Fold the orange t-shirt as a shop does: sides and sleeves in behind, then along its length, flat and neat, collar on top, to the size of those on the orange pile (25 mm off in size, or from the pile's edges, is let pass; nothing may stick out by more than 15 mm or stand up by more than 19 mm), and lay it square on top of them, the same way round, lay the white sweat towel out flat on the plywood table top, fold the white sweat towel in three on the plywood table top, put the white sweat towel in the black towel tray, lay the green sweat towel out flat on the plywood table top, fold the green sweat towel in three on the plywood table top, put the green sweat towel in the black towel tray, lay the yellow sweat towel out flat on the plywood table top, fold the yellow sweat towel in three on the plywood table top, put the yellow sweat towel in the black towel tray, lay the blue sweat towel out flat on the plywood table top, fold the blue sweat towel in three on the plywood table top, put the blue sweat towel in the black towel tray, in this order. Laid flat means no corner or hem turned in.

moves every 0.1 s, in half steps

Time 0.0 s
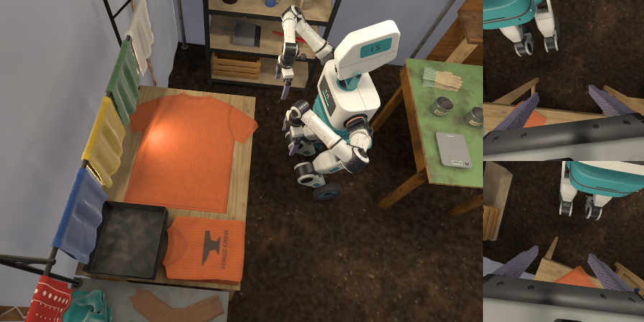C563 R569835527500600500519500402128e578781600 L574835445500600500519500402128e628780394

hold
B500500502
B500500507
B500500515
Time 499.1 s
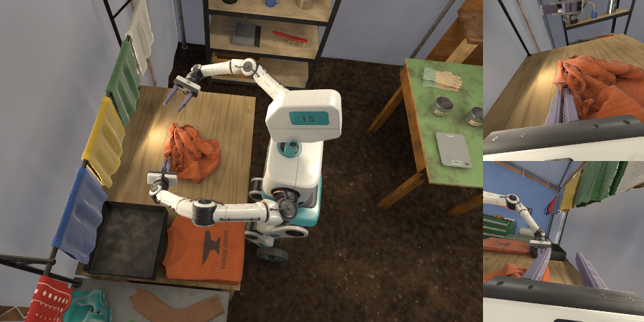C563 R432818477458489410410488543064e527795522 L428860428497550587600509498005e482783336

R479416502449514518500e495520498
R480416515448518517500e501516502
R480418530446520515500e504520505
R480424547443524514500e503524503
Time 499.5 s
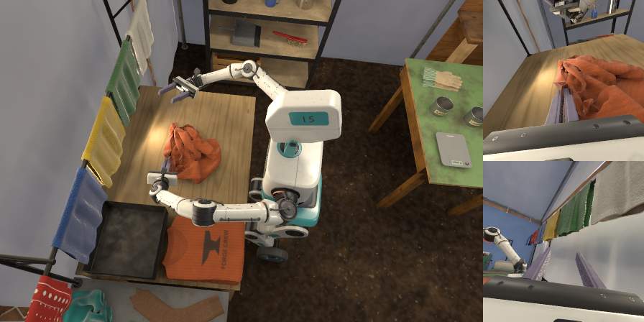C563 R427800480452451427418497557064e527799522 L428859428497550587600509498005e482783336

R480434562442526511500e505520502
R479448577442530506500e503520503
R480462588441532502500e503524503
R481482598439534499500e505524502
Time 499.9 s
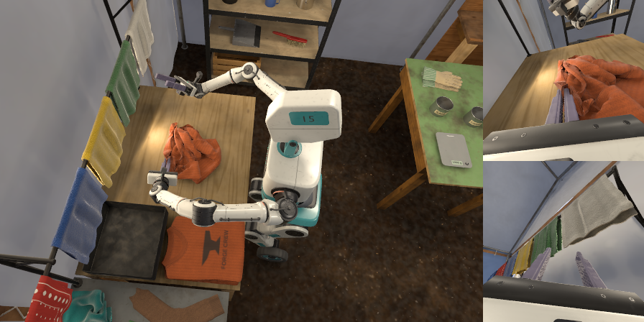C563 R423788496443425467431521570064e527804523 L428859428497549587600509498005e482784336

R484502606439536492500e506520504
R488520608439536488500e506522504
R489538606438532486500e504520500
R490552599438530484500e499516496
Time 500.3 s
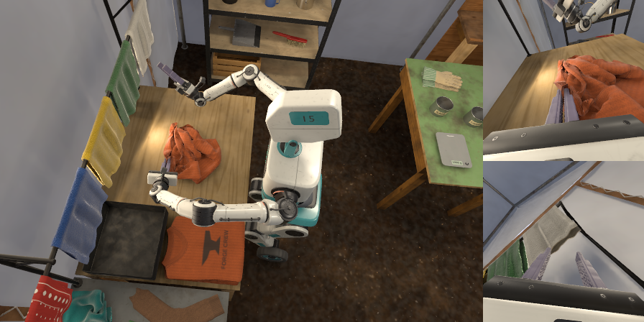C563 R420790516436424512450553569064e529808523 L428860428497550587600509498005e482783336

R494562587439528482500e499510498
R498572574439524482500e499508498
R501576562439522482500e493504494
R503586546438520480500e490500491
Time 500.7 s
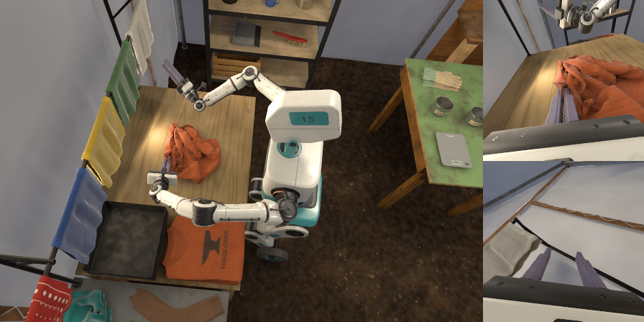C563 R419807536434453559473588540064e528810523 L428859428497550587600509498005e482783336

R508596529439518477500e493498494
R510602515441516476500e493498494
R513596501440512479500e494496496
R516588487438512484500e494490496
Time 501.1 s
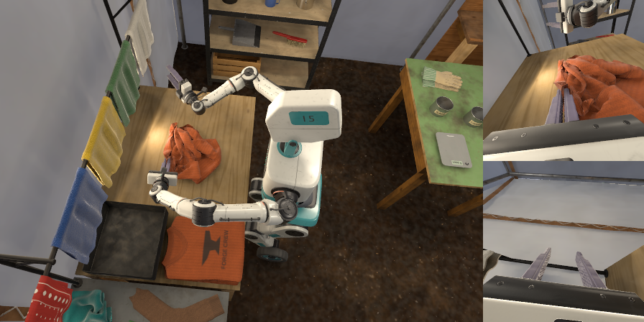C563 R421828539437496578491600499064e527810522 L428860428497550587600509498005e482783336

R518576475437512489500e491486495
R517564463437510493500e495484498
R518556454436510496500e495482498
R518548443438510495500e495480498
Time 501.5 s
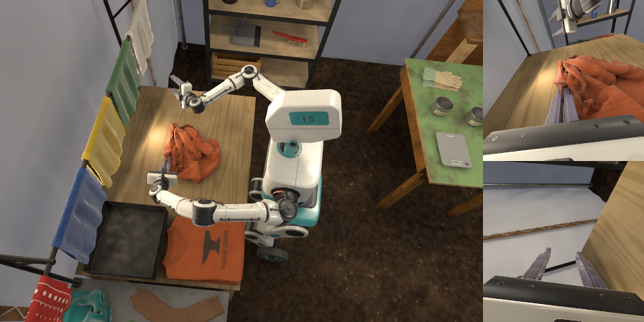C563 R425842532444536575495589454064e526806521 L428859428497550587600509498005e482783336

R518538432441510494500e494484496
R521532425445508492500e494484496
R524524421448508493500e497480499
R525518419449508492500e497482499
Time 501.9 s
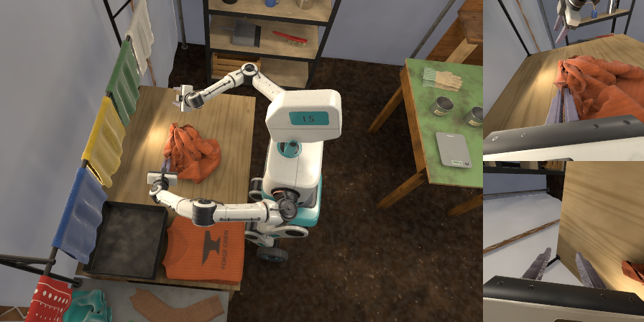C563 R430849516451566556495562422064e525803520 L428860428497550587600509498005e482784336

R525512417453506491500e500486500
R526506416458504491500e497488499
R528500420461504490500e497488499
R528496424464502491500e497488499 Le501500502
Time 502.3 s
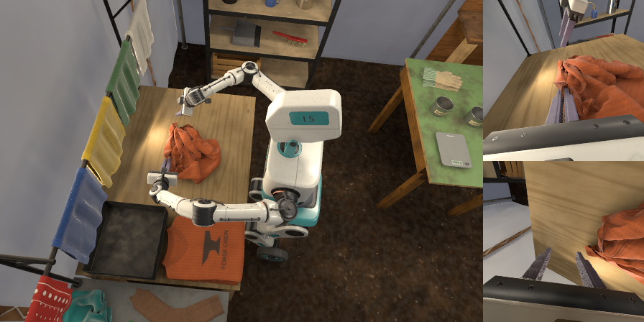C563 R436850498458584534494534406064e524800520 L428860427497550587600509498005e482783336

R527492429468502491500e499488498
R528490435470502490500e497490497
R524486441475500491500e499490498
R523488450477500492500e497492497
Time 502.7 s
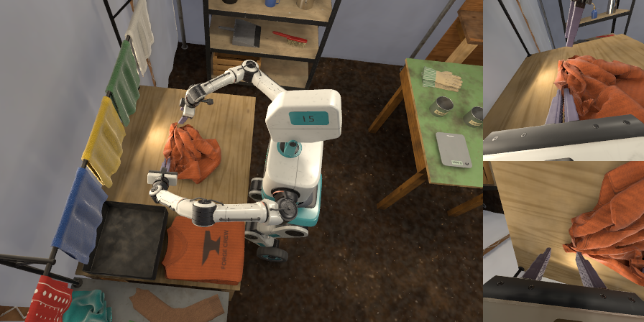C563 R441848483464592514495513401064e524797520 L428859428497549587600509498005e482783336

R521490457482500492500e497496497
R516488465484500493500e497494497
R515494472490500496500e500498500
R510494481492500497500e500498500
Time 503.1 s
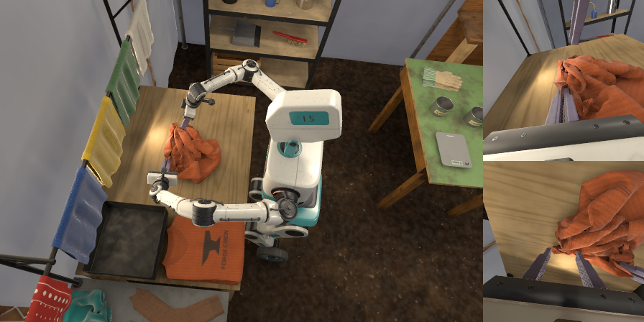C563 R445846475468595504495502400064e524796520 L428860427497550587600509498005e482783336

R506496489495500498500e500500500
Re500500500
hold
R500500500
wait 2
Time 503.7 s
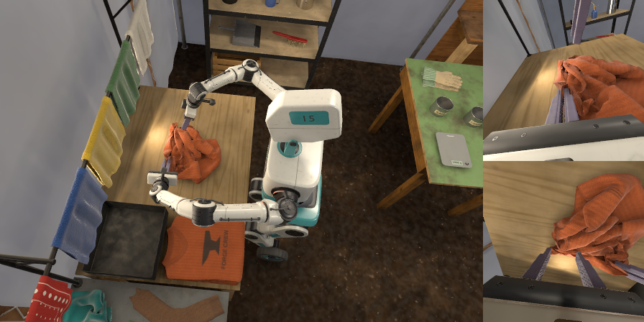C563 R446845474469595502495500400064e524796520 L428860428497550587600509498005e482783336

R497512499
R496526500500500500497
R495538498
R493540499
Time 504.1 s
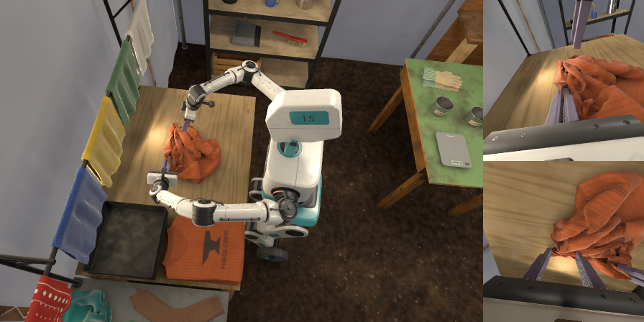C563 R445850474469595502495500400061e524798519 L428860428497550587600509498005e482783336

R492544497
R490546497500500500497
R493548499
R493544499
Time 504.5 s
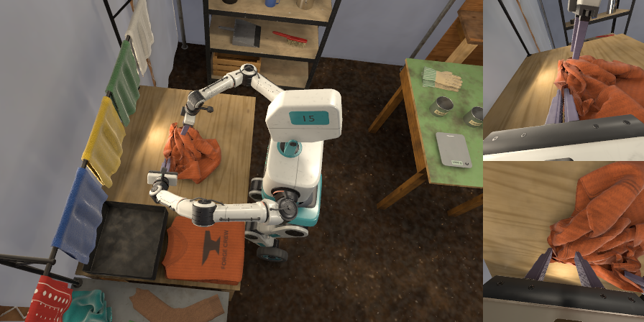C563 R444860473470595502495500400058e523803518 L428860428497550587600509498005e482783336

R495538498
R495528498
R497516499500498500497e500502500
R498506501500498500508e501494502
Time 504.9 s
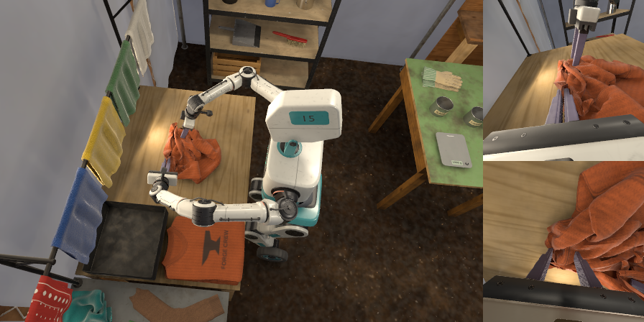C563 R443867473469595501496500400055e523806518 L428860428497550587600509498005e482783336

hold
R500498500
hold
hold
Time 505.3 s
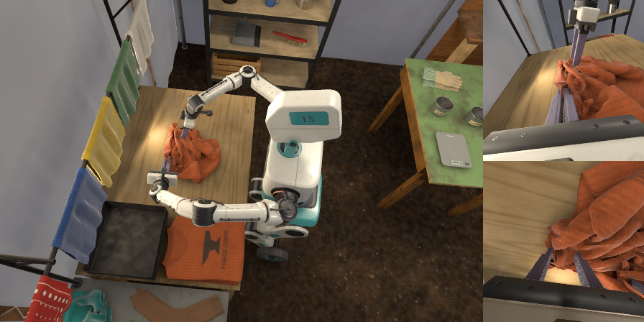C563 R443866473469595501496500400056e523805518 L428859428497550587600509498005e482783336

hold
R500502500500500500490
hold
R500500500
hold
R500500500500500500490
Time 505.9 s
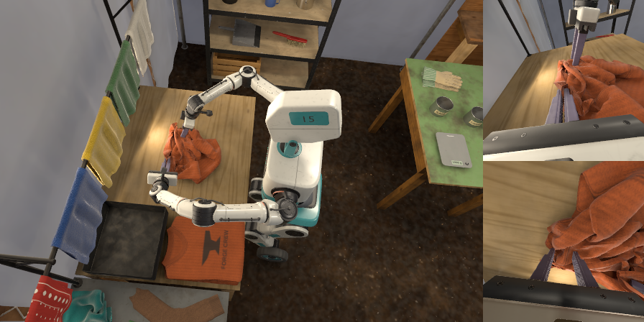C563 R443866473469595501496500400046e523805518 L428860428497550587600509498005e482784336

R500500500500500500490
hold
hold
R500500500500500500492
hold
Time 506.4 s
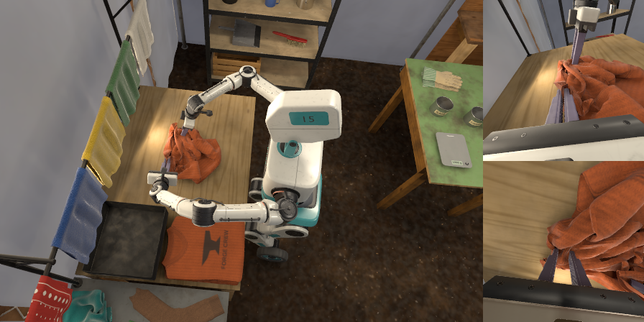C563 R443866473469595501496500400028e523805518 L428860428497550587600509498005e482784336

hold
hold
R500500500500500500490
hold
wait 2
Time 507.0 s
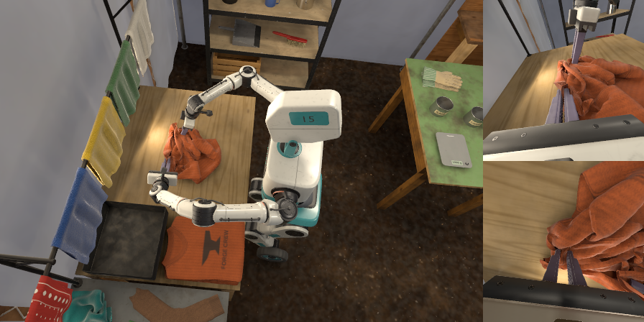C563 R443866473469595501496500400018e523805518 L428860428497550587600509498005e482784336

R500500500500502500491
hold
hold
hold
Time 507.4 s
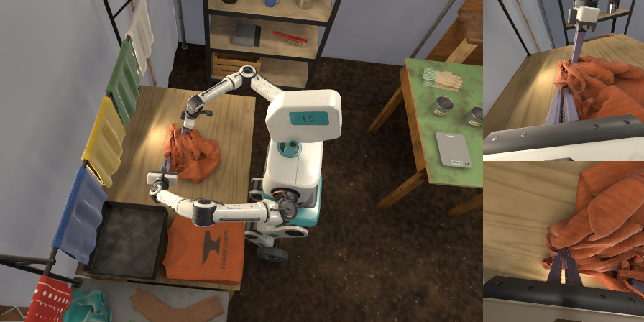C563 R443866473469595502495500400007e522805518 L428860428497550587600509498005e482784336

R500500500500498500495
hold
hold
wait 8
R503484503
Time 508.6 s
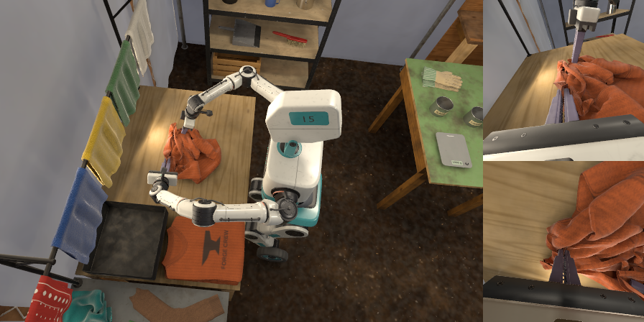C563 R443866473469595501496500400003e523805518 L428860428497550587600509498005e482784336

R509468505
R511456506
R514452507500502500500
R520448511500502500500
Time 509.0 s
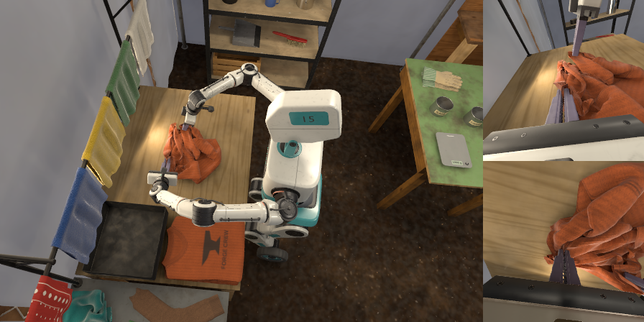C563 R445858474469595501495500400003e524802520 L428860428497549587600509498005e482784336

R522444513
R528444515
R530446516500500500500
R533450517
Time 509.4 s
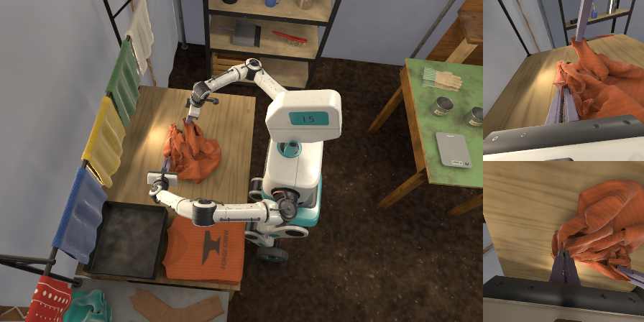C563 R451846477468595501495500400003e528797524 L428860428497549587600509498005e482784336

R536452515
R537456517e527478519
R535462518
R532470515
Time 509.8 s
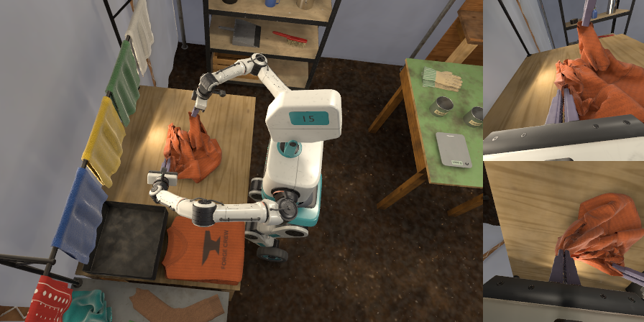C563 R458836481468595501495500400003e534793528 L428859427497549587600509498005e482783336

R527476513
R516486507
R505494502
hold
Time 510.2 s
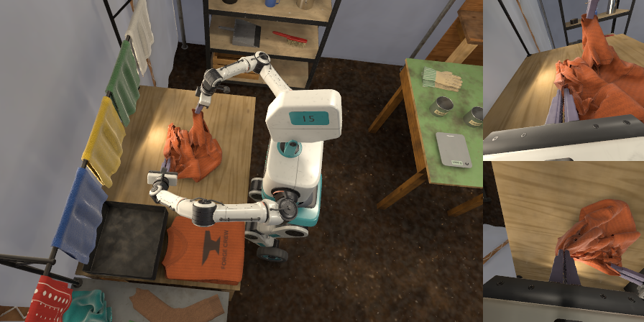C563 R462833483469595501495500400003e537792529 L428860428497549587600509498005e482783336

R500500500
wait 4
R503500501
R515496509
R529494518
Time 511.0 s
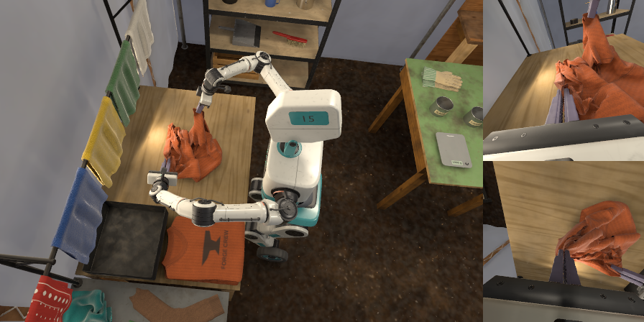C563 R464833484469595502495500400003e538792530 L428860428497549587600509498005e482783336

R538492525
R542492528
R545492531
R548494534
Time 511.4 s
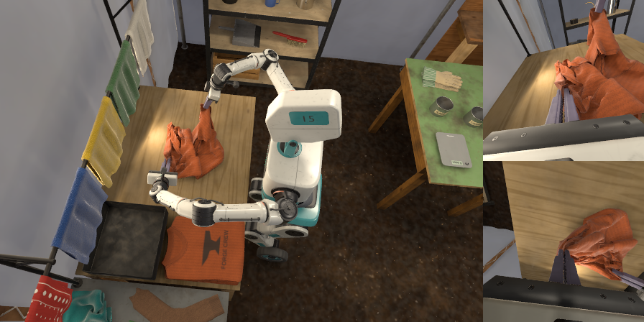C563 R474831490468595501495500400003e547793535 L428860428497549587600509498005e482783336

R554496537
R556498538
R558498537
R559498539
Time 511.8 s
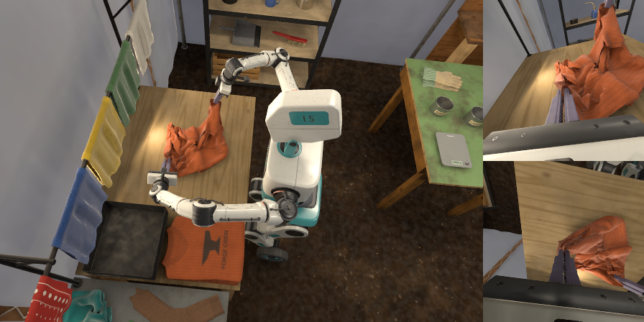C563 R486830499468595501495500400003e561795540 L428860428497549587600509498005e482783336

R560500541501502497500
R560502543503506497500
R562506542506510493500
R562512542510514492500
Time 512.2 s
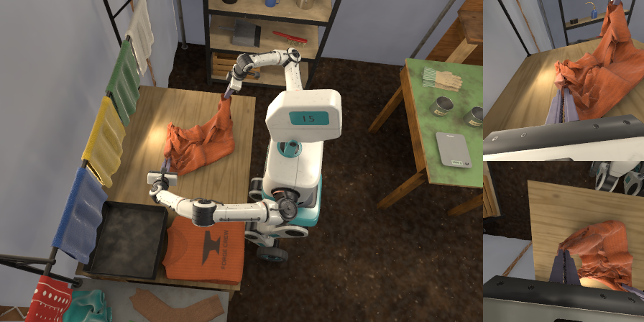C563 R499831508471596506490503401003e575796542 L428860428497549587600509498005e482784336

R560520543512516493500
R560526543512518493500
R560532541510518492500
R557536540510516492500
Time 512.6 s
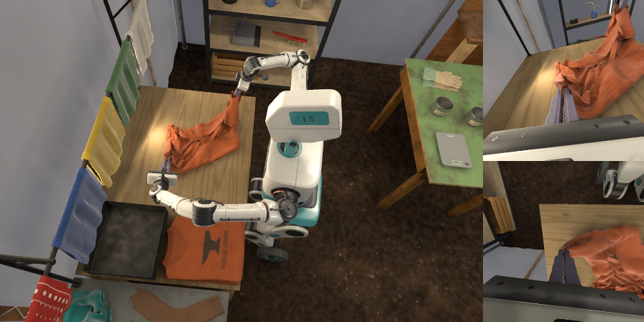C563 R512838517477596517478512403003e587798541 L428860428497549587600509498005e482783336

R554540537510516494500
R551542535510516494500
R548542533509514494500e550508491
R545542531509512494500e548508489
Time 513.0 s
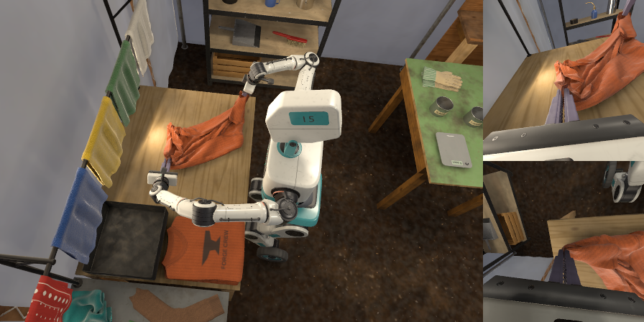C563 R523847524483595525468519407003e599799539 L428860428497549587600509498005e482784336

R542540528507512495500e539504489
R538540525507512495500e536498488
R533536523507510497500e530498488
R527532519507508497500e525500492
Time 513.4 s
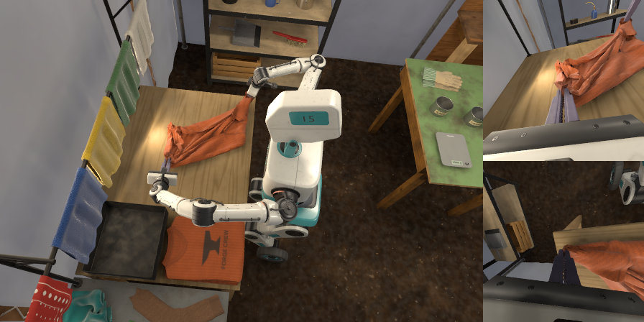C563 R531855530488594532461525411003e607799536 L428860428497549587600509498005e482784336

R517518510503506497500
R506506504
hold
hold
hold
